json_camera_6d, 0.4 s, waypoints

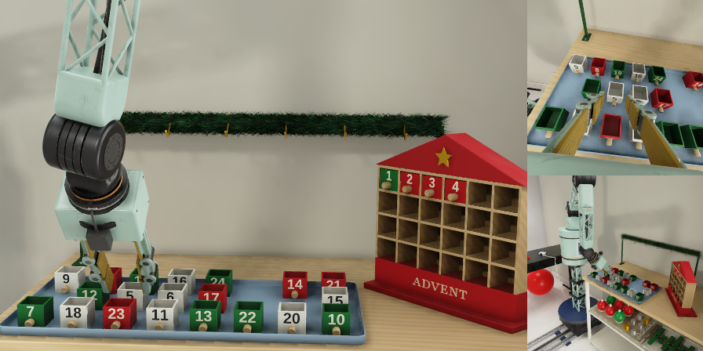R -230 171 1372, 3 63 77, 100 2 -6, 54. Base. Camera 448, 1 -99 -15
{"arm": {"position": [-0.230, 0.171, 1.372], "rotation": [0.049, -0.774, 0.631, 0.998, 0.016, -0.058], "gripper": 0.054}, "base": [0.000, 0.000, 0.000]}

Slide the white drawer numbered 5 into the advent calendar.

{"arm": {"position": [-0.230, 0.202, 1.389], "rotation": [0.049, -0.774, 0.632, 0.998, 0.015, -0.059], "gripper": 0.054}, "base": [0.000, 0.000, 0.000]}
